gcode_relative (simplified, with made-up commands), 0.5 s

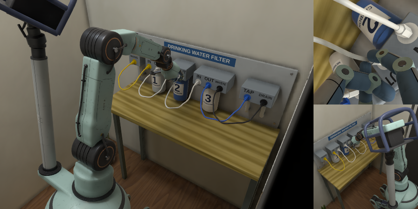R 547 1 194, 61 0 -80, 80 1 61, 18, tips 0 28 102, 10 5 148, -10 5 148. Base. Camera -407 -548 821, 66 47 -58, 57 -82 -1

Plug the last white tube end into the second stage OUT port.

G91 G1 X0.0 Y0.0 Z0.0 A0.0 B0.0 C0.0 S0.6
M100 (thumb) 0.0 -0.1 -1.6
M100 (index) -11.8 -2.2 -6.8
M100 (middle) 6.0 -0.5 -3.4
